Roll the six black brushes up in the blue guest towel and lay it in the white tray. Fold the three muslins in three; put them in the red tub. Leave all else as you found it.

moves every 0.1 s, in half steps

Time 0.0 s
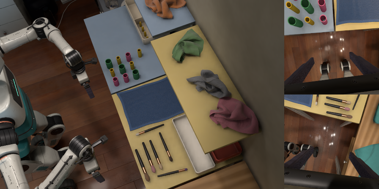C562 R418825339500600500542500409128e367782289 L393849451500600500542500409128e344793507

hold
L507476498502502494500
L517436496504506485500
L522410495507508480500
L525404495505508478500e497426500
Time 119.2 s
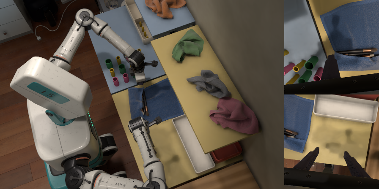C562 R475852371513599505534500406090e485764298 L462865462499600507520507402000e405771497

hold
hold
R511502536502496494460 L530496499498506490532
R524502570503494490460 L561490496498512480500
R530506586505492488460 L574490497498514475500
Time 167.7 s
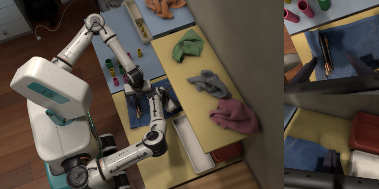C562 R513875433545586522545500411003e483786349 L461870437500600500598500519108e417772489

L487500497500500500475
L486500498
L487500497500500500471
L487502497
L486502498500500500488
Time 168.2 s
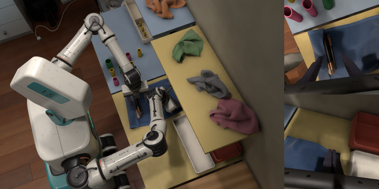C562 R513875433545586522545500411003e483786349 L458870436500600500598500519071e416771490

L486500498
L487500497500500500488
L487502497
L486502498500500500487
L486500498
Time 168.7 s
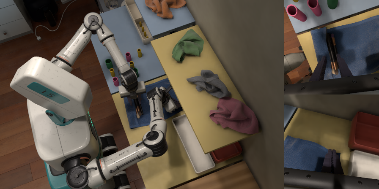C562 R513875433545586522545500411003e483786349 L454870435501600500598499519034e415771491

L487500497
L490502497
L493502499499500502496
hold
L496500499500500500496
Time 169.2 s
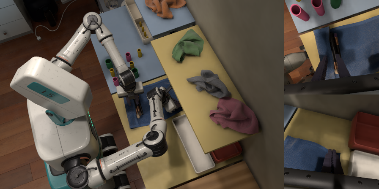C562 R513875433545586522545500411003e483786349 L452870435500600500598500519030e414771492

L496500499
L496500499500500500495
L496500499
L496500499500500500496
L496500499
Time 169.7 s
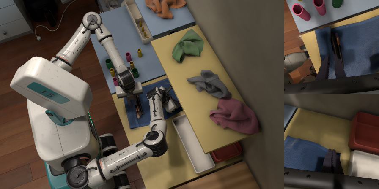C562 R513875433545586522545500411003e483786349 L450870434500600500598500519017e414771492

L496500499500500500496
L497500500
L497500500500500500496
L496500499
L496500499
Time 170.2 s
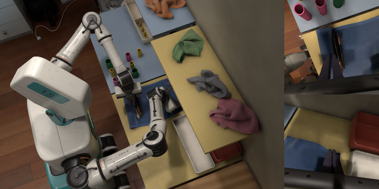C562 R513875433545586522545500411003e483786349 L449870434500600500598500519008e413771492

L496500499
L496500499500500500492
L496500499
L496500499
hold
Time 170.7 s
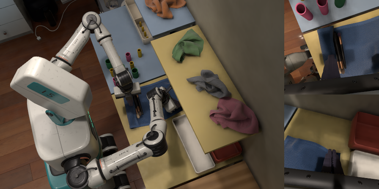C562 R513875433545586522545500411003e483786349 L448870434500600500598500519000e413771493

hold
hold
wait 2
L496500499501500496540
L490500499502500491500
L488500498503500490500
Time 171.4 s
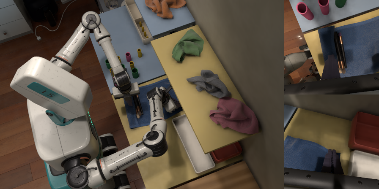C562 R513875433545586522545500411003e483786349 L447870434504600501598496519000e412771493

L488500498502500488500
L488502498502500488500e493494502
L488502498502500491500
L493504496501500496500
L497510500
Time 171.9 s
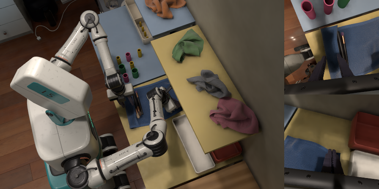C562 R513875433545586522545500411003e483786349 L444871433512599503597488519040e411770494

L499514502
L500512500
L501510498
L500508500
L500506500
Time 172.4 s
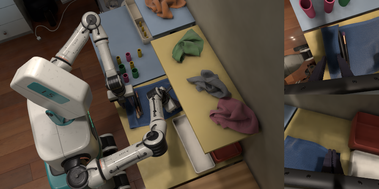C562 R513875433545586522545500411003e483786349 L444874433512599503597488519040e412772494

L500506500
hold
hold
hold
L500504500499500502495
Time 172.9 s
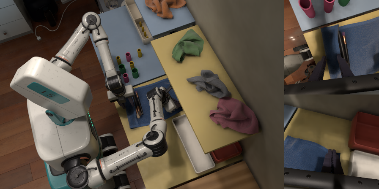C562 R513875433545586522545500411003e483786349 L444874433512599503597487519040e412773494

L502504501500500503490
L502504501499500504490
L503502500
L502502501499500504497
L504504501499500504494
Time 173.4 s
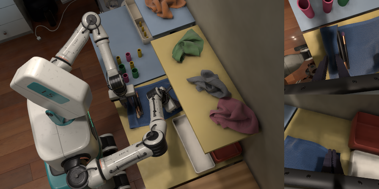C562 R513875433545586522545500411003e483786349 L445874433510599502598490519025e412772494

L504504501499500504500
L504504501499500504497
L504504501
L504502501500500503494
L504502501500500503500
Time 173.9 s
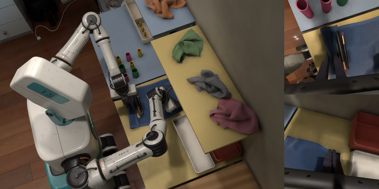C562 R513875433545586522545500411003e483786349 L446873433507600501598493519017e412772493

L506504502499500504495
L506504502499500504500
L503504503499500504497
L503504503
L504504501500500503497
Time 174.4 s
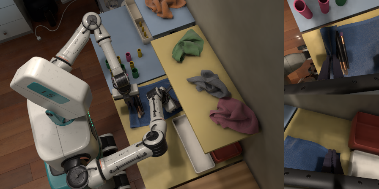C562 R513875433545586522545500411003e483786349 L447873434504600500598496519006e413772493

L504504501500500506500
L506504502
L504504501499500504500
L504504501
L504504501499500502490
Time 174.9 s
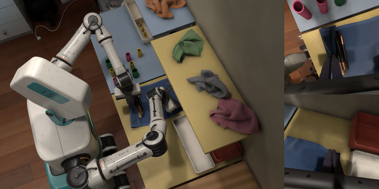C562 R513875433545586522545500411003e483786349 L448873434501600500598499519006e414772492

L502504501
hold
hold
hold
L499500502
L499496502
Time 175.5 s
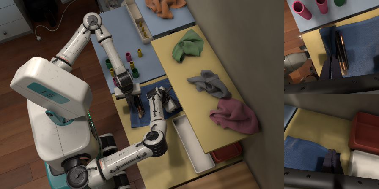C562 R513875433545586522545500411003e483786349 L449873434501600500598499519005e414772492

L498494499
L498492499
L500490500
L500490500
L500490500
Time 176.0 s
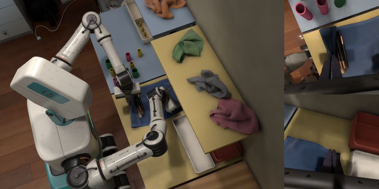C562 R513875433545586522545500411003e483786349 L448870434501600500598499519005e413771493

L502490501
L504490501
L507490501
L507492501
L504492501
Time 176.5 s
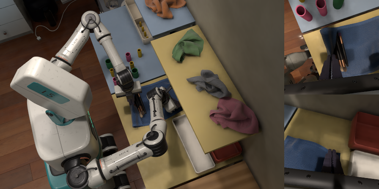C562 R513875433545586522545500411003e483786349 L449868434501600500598499519005e412770493

hold
hold
hold
hold
hold
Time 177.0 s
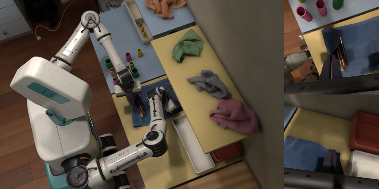C562 R513875433545586522545500411003e483786349 L450867434501600500598499519005e412770493

hold
L503496500500500503500e505488494
L503490500499500504500e505490494
L503488500499500504500
L504488501499500504500
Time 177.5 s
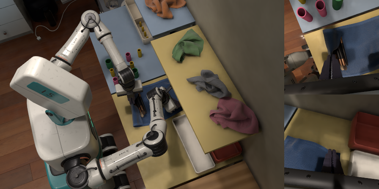C562 R513875433545586522545500411003e483786350 L450865434498600499598502519004e413768492

L506490502500500506500
L509492502499500507500
L510494501
L510496501499500504500
L512498502499500504500
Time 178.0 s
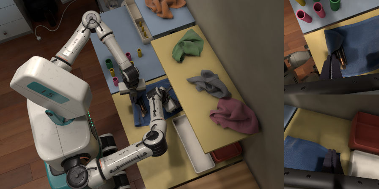C562 R513875433545586522545500411003e483786350 L453864435493600499598507518004e414768491

L512500502499500504500
L510500503499500504500
L510500503499500504500
L512502502499500504500
L512502502499500504500
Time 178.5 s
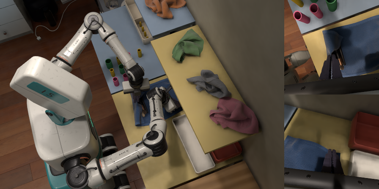C562 R513875433545586522545500411003e483786350 L456864436489599498598511518004e416769490

L510504501500500503500
L509506502500500503500
L509508502500500503500
L507510501499500504500
L504506501
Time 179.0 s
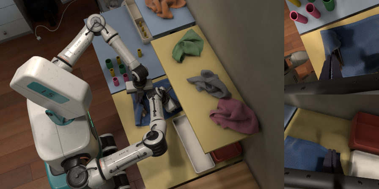C562 R513875433545586522545500411003e483786350 L458866436486599497597514518004e419771488

hold
hold
hold
L503502500501500498500
L506506502501500496500
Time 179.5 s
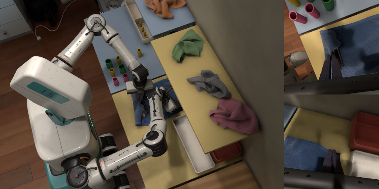C562 R513875433545586522545500411003e483786350 L458866436487599498597513518004e419771488

L506506502
L507506501501500496511
L510504501502500494500
L512502502501500493523
L512500502500500494500
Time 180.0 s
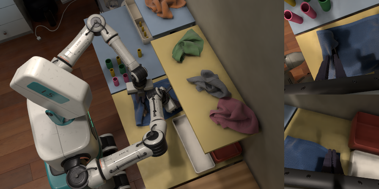C562 R513875433545586522545500411003e483786350 L461867436493600499598507518027e419771488

L513500503501500493521
L515500504501500493500
L513500503502498494512
L513500503502500494500
L512498502501500493500
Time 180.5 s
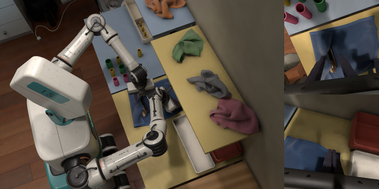C562 R513875433545586522545500411003e483786350 L465867437499600500598501519050e419771488

L509490502501500493500
L507480501501500493500
L507476501502500494500
L506478502501500496500
L506478500500500494500e492484501
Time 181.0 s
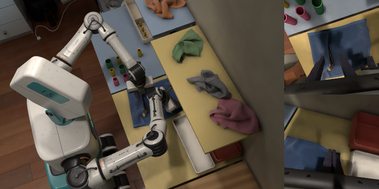C562 R513875433545586522545500411003e483786350 L467862438505600501598495519050e417768489

L504478501500500494500e490480499
L503486500501500496500e496488499
hold
hold
hold
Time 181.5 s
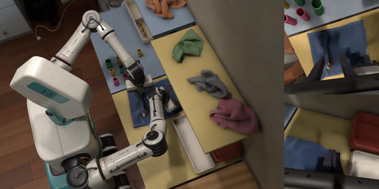C562 R513875433545586522545500411003e483786350 L467859438508600501598492519050e415766489

L507500511503514500482
L514498520505528497500
L520498522505534494500
L520498522505534494500
L519498521507534495500
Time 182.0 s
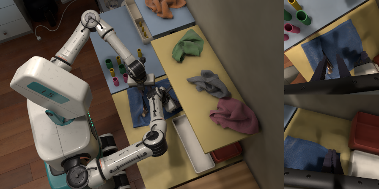C562 R513875433545586522545500411003e483786350 L471859443512599503599488492032e414767491

L519498521507534495500
L519498521507534495500
L519500521507534495500
L519500518505532494500
L519498518505532494500
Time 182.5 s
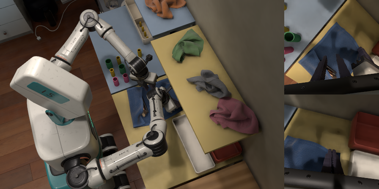C562 R513875433545586522545500411003e483786350 L476859448518598504591485461032e412768493

L519498518507534495500
L520500517507534495500
L518500516507534495500e495500503
L518498516505534494500e492498504
L520498514505532494500
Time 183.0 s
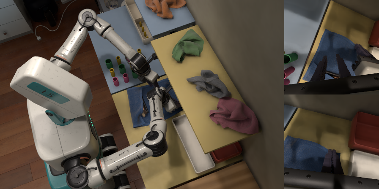C562 R513875433545586522545500411003e483786350 L482858453524597503572484433032e409768494

L520500514507532495500
L520500514507534495500
L521500512505534494500
L525502514508532491500
L530506517512530489500
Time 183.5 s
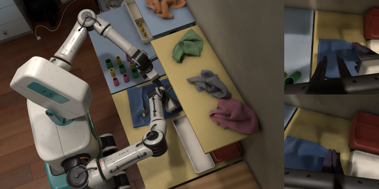C562 R513875433545586522545500411003e483786349 L488859457531595501547486413032e408770495

L531512519512530489500
L531516519510530488500
L533518517512530486500
L531522516512530486500
L532526514512530486500
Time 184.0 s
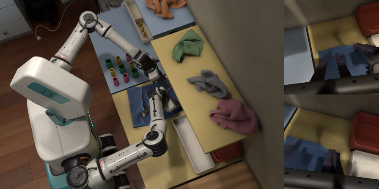C562 R513875433545586522545500411003e483786349 L497864461542591501519492402032e408774496

L531530516512528486500e506514500
L531530513512528489500
L528528511510528488500
L516520506506518492500
hold
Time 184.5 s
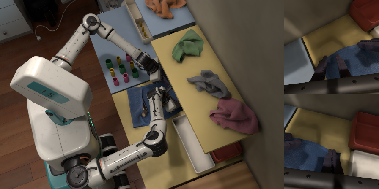C562 R513875433545586522545500411003e483786350 L503871464550587498497500400032e410778496

hold
hold
L503508503
L506518502
L507524501
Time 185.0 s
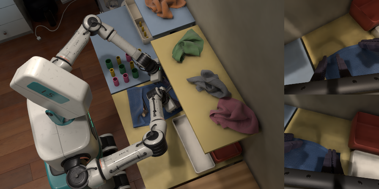C562 R513875433545586522545500411003e483786350 L504873464550587499497500400032e410779496

L507522501
L503516500
L502510501
L500508500
L500506500
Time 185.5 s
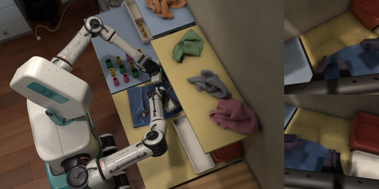C562 R513875433545586522545500411003e483786350 L505876464550587499497500400032e412782495

hold
R500502500
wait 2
R500500500 L498506499500500500495
L500506497500500500490
L498504496500500500490
L498506496499500502492
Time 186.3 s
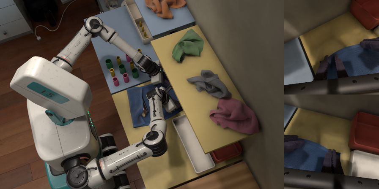C562 R513875433545586522545500411003e483786350 L505876464550586499497500400019e412782495

L498506496
L498506496500500500497
hold
L498506496499500502495
L498506496
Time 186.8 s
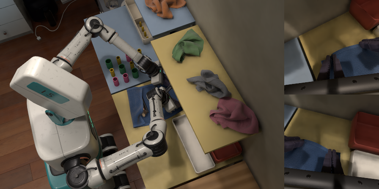C562 R513875433545586522545500411003e483786350 L505876463550586498497500400011e412782495

L498506496502500501497
L497506495
L498506496499500502497
L498506496
L498506496
